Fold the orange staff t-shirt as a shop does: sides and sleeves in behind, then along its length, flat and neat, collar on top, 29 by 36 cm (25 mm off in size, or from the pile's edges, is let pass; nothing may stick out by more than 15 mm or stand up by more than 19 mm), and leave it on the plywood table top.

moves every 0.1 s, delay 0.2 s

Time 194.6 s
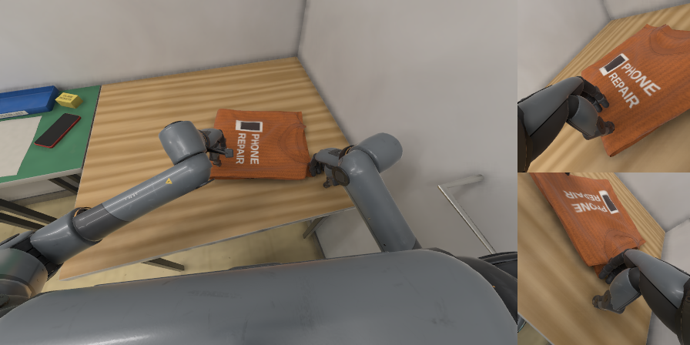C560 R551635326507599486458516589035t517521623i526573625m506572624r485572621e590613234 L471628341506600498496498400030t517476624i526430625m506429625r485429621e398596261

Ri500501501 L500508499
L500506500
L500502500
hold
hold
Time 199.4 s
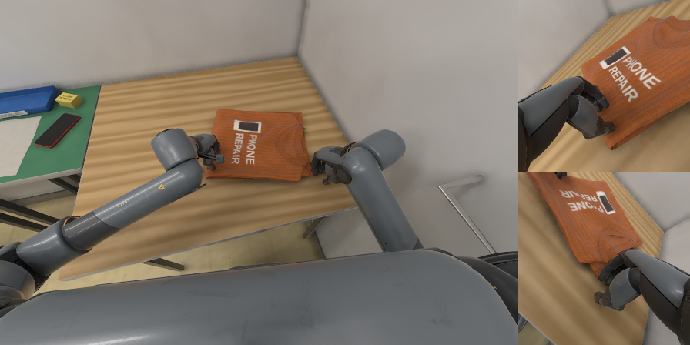C560 R551632326506599485459516590024t517528623i525568624m506568624r486566621e590613235 L466631340507600498495498400030t517476624i526431624m506430625r485430620e395595256

R498492510500505500500t500505499i500498500r500496500 L500492502
R496494518501507500500t501516495i499491498m500495498r500500501 L500495505
R494494527503509501500t500499500i500500501m500500501r500501500 L500496510
R494494534503511501500t501506498i500497499m500498499 L501496516t500500499
R493495541503512501500t499492503i500503501m500502501 L502497522
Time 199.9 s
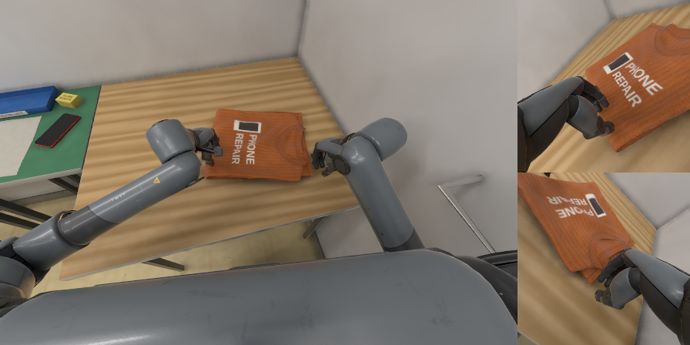C560 R550627331505599486467515593010t517535622i525562624m506562624r486561621e588614242 L466626341507600498495498400030t517476624i526430625m506430625r485430620e394594259

R492496545504511501500 L503498528
R492497546504510500500i500502501 L504498533
R492498544503508500500 L504498536
R494499540502504500500 L504498538e513493527
R496499531 L503498531
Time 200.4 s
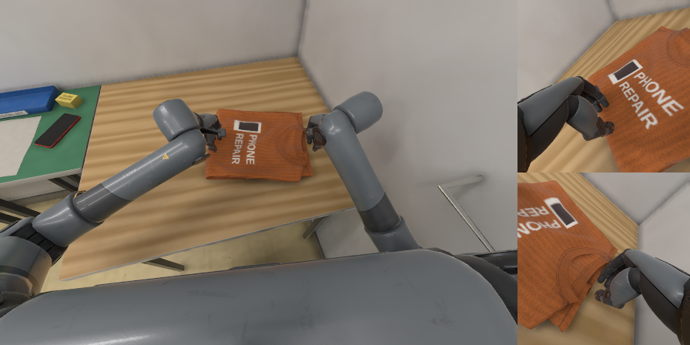C560 R546625353501600491487509599015t516531624i525563625m506562625r486563621e581615261 L467624354507600498495498400030t517476623i526430625m506430625r485430620e399594269

R498500515 L502499515
L500499503
hold
hold
hold
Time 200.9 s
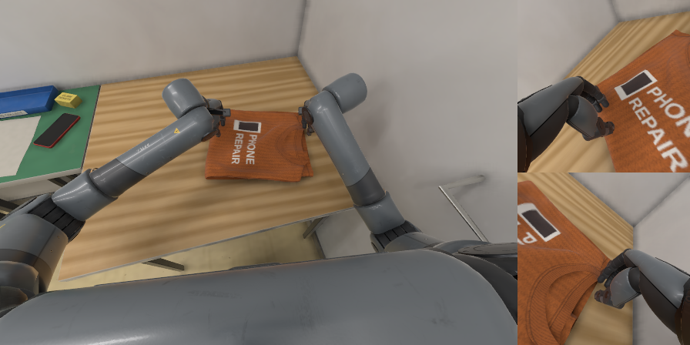C560 R544624366501600492491508599015t516531624i525563625m506563625r486563621e578613272 L469624367507600497495498400030t517476623i526430625m506430625r485430620e404591277

hold
L500501500
R500500500 L500501500
hold
hold
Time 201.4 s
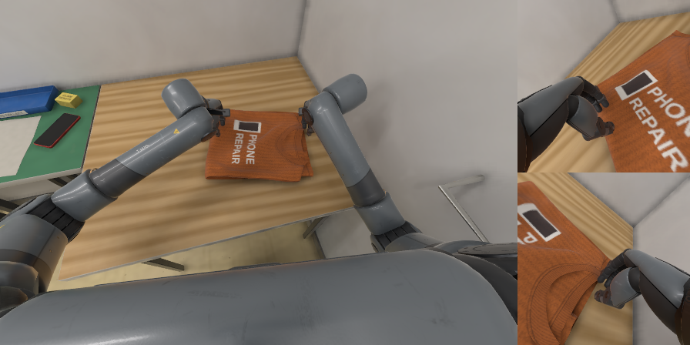C560 R544624366501600493490507599015t516531624i525563625m506563625r486563621e578613271 L469624367507600498496498400030t517476623i526430625m506430625r485430620e404591277

R500501517 L502499516
R499502534 L504499532
R500503541 L504500536
R501503540 L504500531
R501502534 L503498523
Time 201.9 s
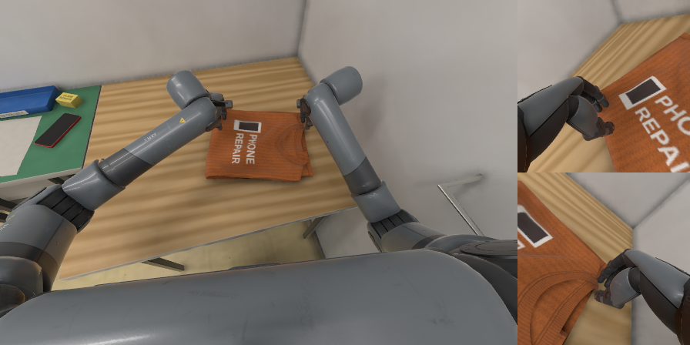C560 R544625376501600492490508599015t516531624i525563625m506563625r486563621e577611278 L470623376507600498496498400030t517476623i526430625m506430625r485430620e408590282

R501501527 L502498516
R500502520 L502500511
R500504515 L501502507
R500506510 L501504505
R499507505 L501505504
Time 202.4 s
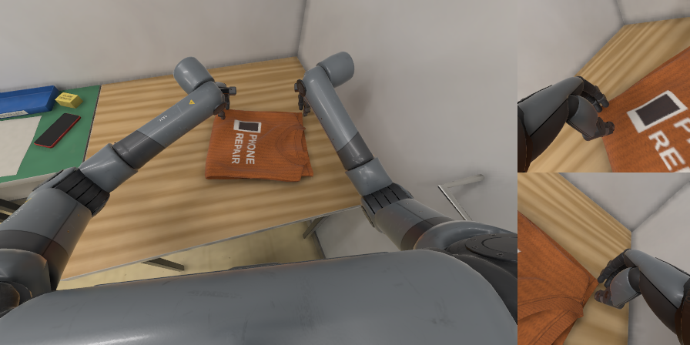C560 R544627392501600492490508599015t516531624i525563625m506563625r486563621e573605290 L471623386508600498496498400030t517476623i526430625m506430625r485430620e414587289

R499509502 L501506502
R500510502 L501506501
R500510501 L500506501
R500509501 L500505501
R500506500 L500503500500501500500
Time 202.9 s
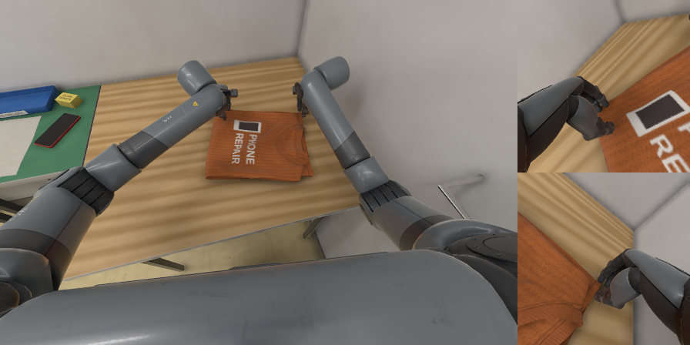C560 R544631394501600493491508599015t516531624i525563625m506563625r486563621e572604291 L471627388508600498496498400030t517476623i526430625m506430625r485430620e416588290

hold
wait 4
R500499500
L500499499
R500499499
R500499499
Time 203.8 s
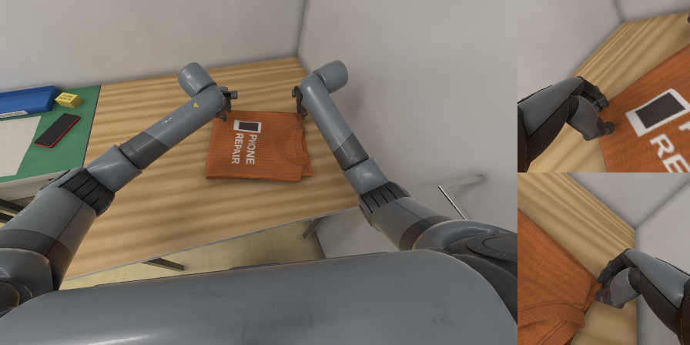C560 R544633394501600493491507599015t516531624i525563625m506563625r486563621e572605291 L471628388507600498495498400030t517476623i526430625m506430625r485430620e416588290

hold
hold
R500501500 L500503500
R499502500 L500505500
R499503500 L500508500
R500504500 L500509500
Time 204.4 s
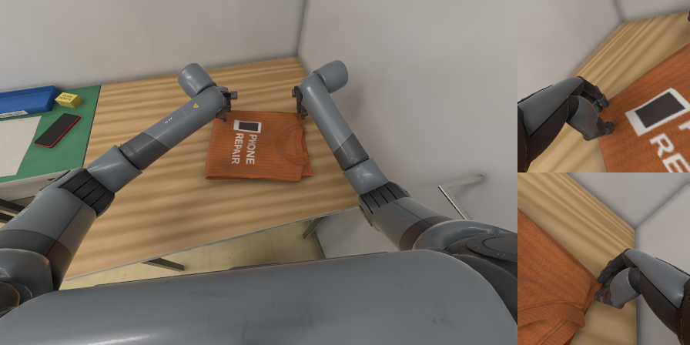C560 R544633394501600493491507599015t516531624i525563625m506563625r486563621e572605291 L471628388508600498495498400030t517476623i526430625m506430625r485430620e416588290

R500504500 L500508500
L500506500
R499501499 L500504499
hold
R500500500
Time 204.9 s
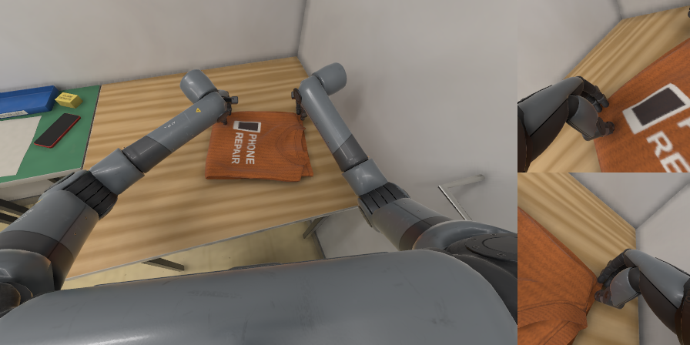C560 R544635394501600493491507599015t516531624i525563625m506563625r486563621e572605290 L471632388508600498495498400030t517476623i526430625m506430625r485430620e417589289

Li500501500
hold
R500500500
R500501500
R500502500
R500503500
R500503500
R500503500t501500500
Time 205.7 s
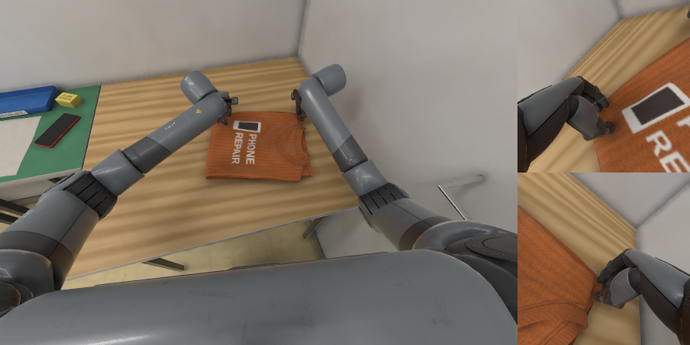C560 R543636394501600493491507599015t516531624i525563625m506563625r486563621e572605290 L471632388508600498495498400030t517476623i526430625m506430625r485430620e417590289

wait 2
Rt501501499 L500501501
L500503501
R500503499 L500504500
L500504500
Li500499500
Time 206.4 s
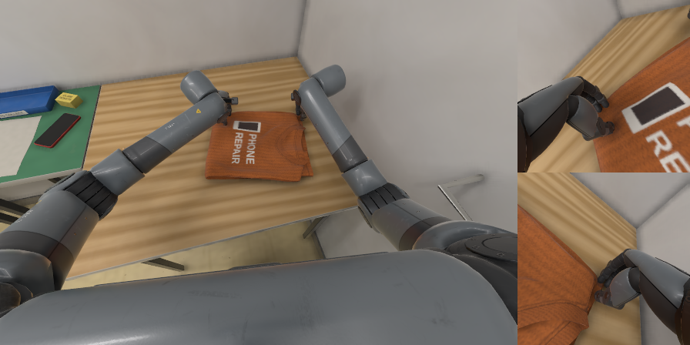C560 R543636395501600493490507599015t517531623i525562625m506563625r486563621e572605290 L471633388508600498495498400030t517476623i526430625m506430625r485430620e417590289

R500503500 L500501500t500500501m500501500
Rt500500501
hold
Ri500501500
hold
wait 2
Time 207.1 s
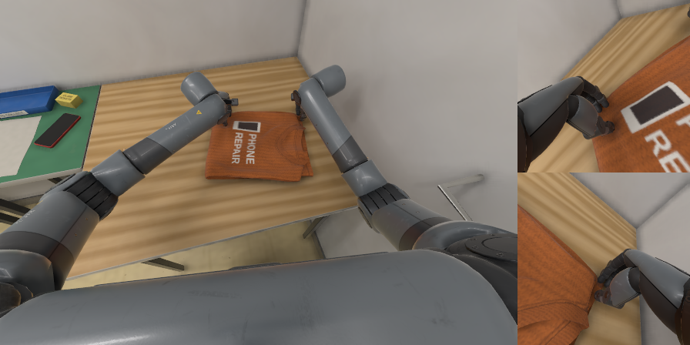C560 R543636394501600493491507599015t517531624i525563624m506563625r486563621e572605290 L471633388508600498495498400029t517476624i526430625m506430625r485430620e417590289

L499501501t500501499
L498501501m500499499
L497500500
Rt499499500 L496501500t500501500m500499500
L496501500
L496501500t500497500i500502500r500504501
L496501500t500492499i500504499m500501500r500505501
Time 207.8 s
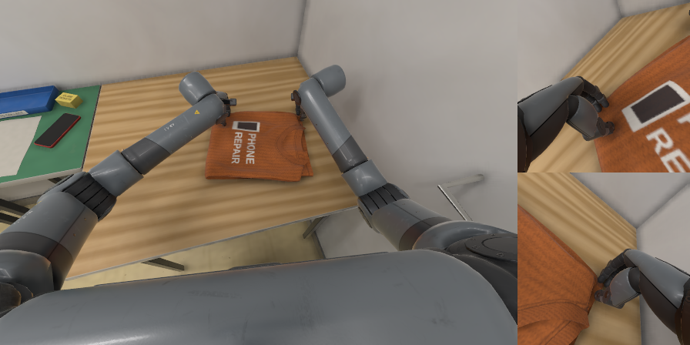C560 R543636394501600493490507599015t517531624i525563624m506563625r486563621e572605290 L470633388508600498495498400030t517477623i526430625m506430624r485430620e417590289

L496501500t501489498i500506499m500503499
L496500501t500492498r500503500
L496500501t500498500i500502500m500502500r500503500
L496501500t500502501
Rt500499500 Lt500504502i500499501r500502500
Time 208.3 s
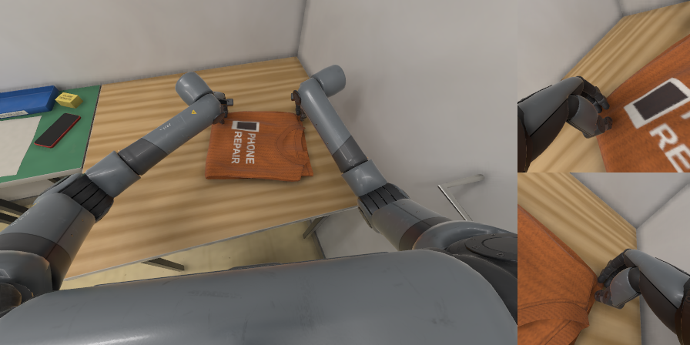C560 R543636394501600493491507599015t517531624i525563624m506563625r486563621e572605290 L468633388507600498495498400016t518467621i525436624m506432623r486435621e415590288

Lr500502500
L499501501r500502500
Lt499501500m500501501r500503500
hold
Rt500499500i500501501
Lm500501500
L499501500
L498501500
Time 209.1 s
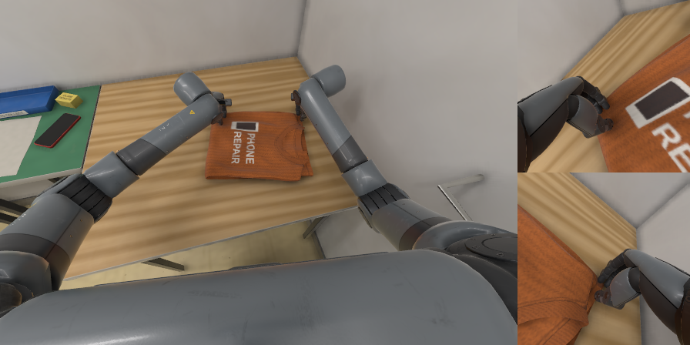C560 R543636394501600493491507599015t517531623i525562625m506563625r486563621e572605290 L467633388508600498495498400019t517470623i525435625m506434625r486440621e415590288

L497501500
L497501500
L497502500
L497502500
Rt501500500
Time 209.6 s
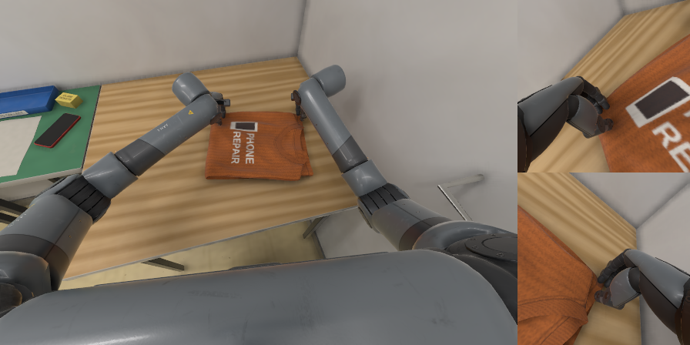C560 R543636395501600493491507599015t517531623i525562625m506563625r486563621e572605290 L466634388508600498495498400019t517470623i525435625m506434625r486440621e414590287

hold
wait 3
Ri500502500 L499503501
L499505501t500501500
Rt499500500
L499504500
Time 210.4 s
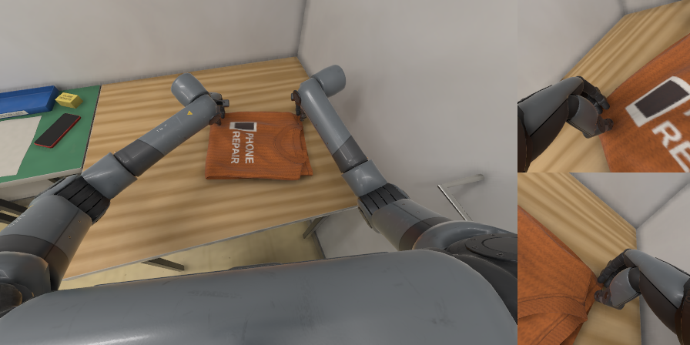C560 R543636395501600493490507599015t517531623i525563625m506563625r486563621e572605290 L465634388508600498495499400019t517471623i525435624m506435624r486440621e414590287

Ri500501500 L499505500
L499506500
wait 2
R500500501t500495501i500505500m500504500r500504500 L499501500
R501497501t500488501i501511500m500510500r499509500 L499497500499500501500t499506501i501494501m500494501r499493500
R501493501t500481500i502518500m500514500r499511500 L499492500t499515501i501486501m500485501r499487500
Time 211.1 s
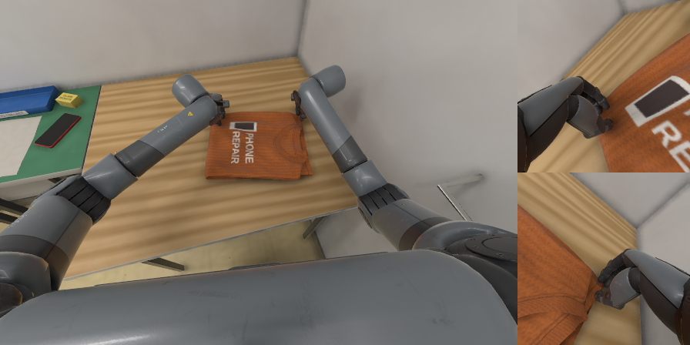C560 R543636395501600493490507599015t517531623i525563624m506563625r486563621e571605290 L465634388508600499495499400019t517471623i525435624m506435624r486440621e414590287

R501490500t500484499i501511500r499511500 L499488500500500501500t499519500i502481500m500484500r498477500
R500488500501501500500t500494499i500504500 L500486500501501501500t500517500i502484500m500484500
R500489500t500501500i500498500 L500486499t500509499m500492499r499489499
R501490500501500500500 L499487499501502501500t500503500i500498500m500497500
R501489499i500499500 L497488500501503501500
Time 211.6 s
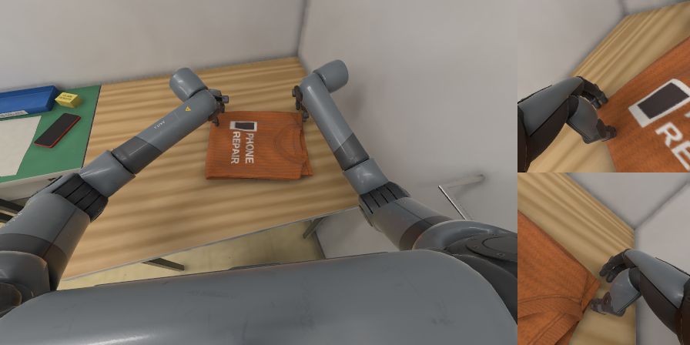C560 R544632394501600493491507599049t517513623i526579625m506577625r485577621e572605291 L465630388506600498494499400054t517488624i527417625m506418625r484419622e413589287

R500490497502500500500 L494489500501504501500r500499500
R500490495503501501500 L491490498502507501500
R501491492503501501500 L487490497503510501500
R501491490504501500500 L483492497503511501500
R502492487504501500500 L480493497504513500500
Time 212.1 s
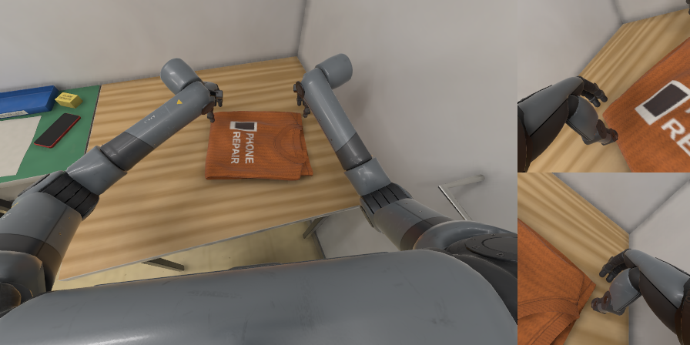C560 R544626393500600497492503600045t517516624i526577625m506577625r485578621e573605290 L462623387504600501487501401060t517492624i527415625m506415625r484415621e409586287

R502492486504501500500 L478494496504514499500
R501494487504501500500 L478496496504515499500
R501495487505501501500 L478497496504514500500
R501496488504501501500 L480497497503513499500
R501497490503501500500 L484497498503511499500
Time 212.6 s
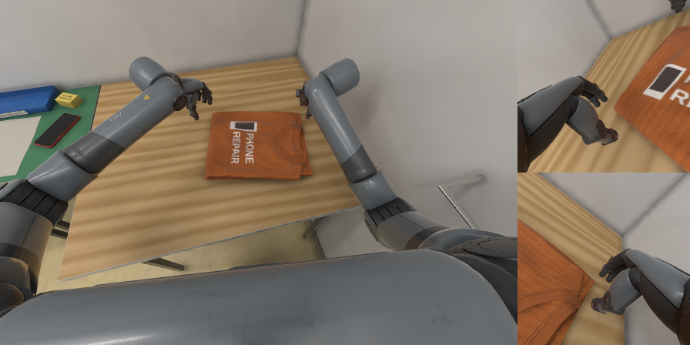C560 R545622387500600505494495600045t517516624i526577625m506577625r485578621e575609283 L452619386505600508462509408060t517492624i527415625m506415625r484415621e399583281

R500498494 L490500499502506500500
hold
L500500500
hold
R498500500
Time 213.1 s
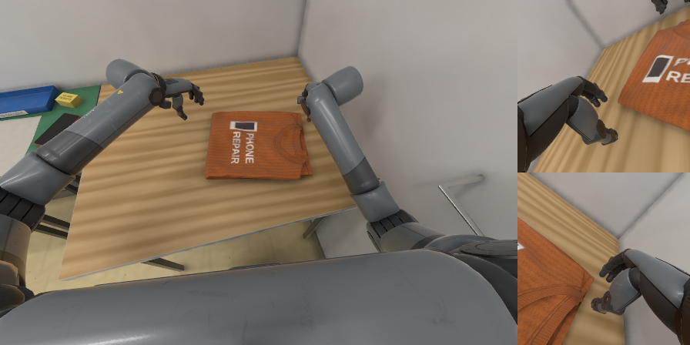C560 R545620383500600510495490599045t517516624i526577625m506577625r485578621e576611278 L445619385507599512448513416060t517492624i527415625m506415625r484415621e395580277

R488500502499500501500
R477500504498501501500
R470501504497501502500
R465501504497501502500
R465501505497502502500
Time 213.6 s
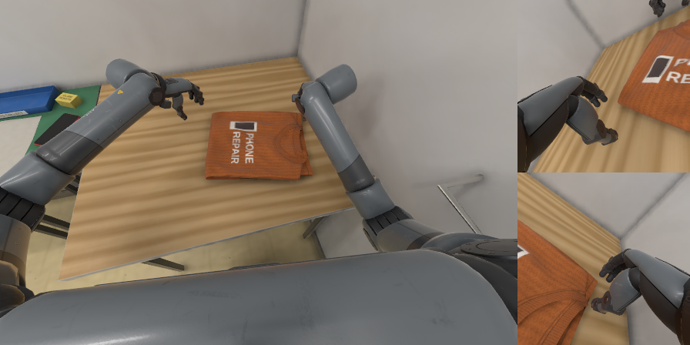C560 R540621384499600508496492600045t517516624i526577625m506577625r485578621e573611280 L445618385506599512448513415060t517492624i527415625m506415625r484415621e394580277

R466502505497502502500
R468503504497501502500
R473503503498501502500e492493511
R479504502499500502500e500493510
R487505502499500501500e501495507
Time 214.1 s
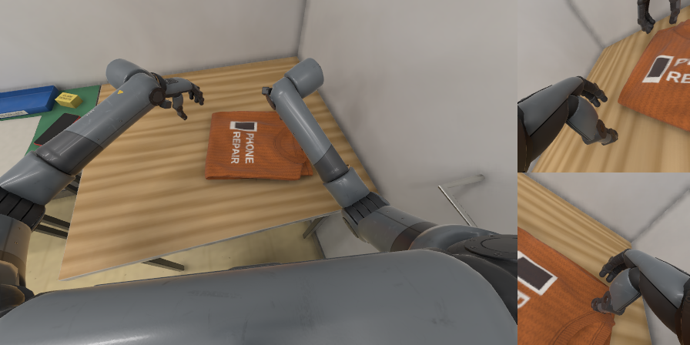C560 R521622386495600502499498600045t517516624i526577625m506577625r485578621e562609287 L445618385506599511448513415060t517492624i527415625m506415625r484415621e395580277

R492508501e500498503
R495510501
R497513500
R498515500
R499514500
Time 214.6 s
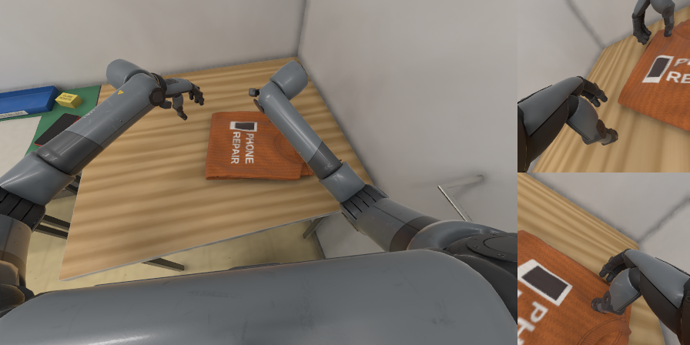C560 R514626387494600500499500600045t517516624i526577625m506577625r485578621e562607290 L445619385507599511448513415060t517492624i527415625m506415625r484415621e395580277

R500512500
R500507500
hold
hold
hold
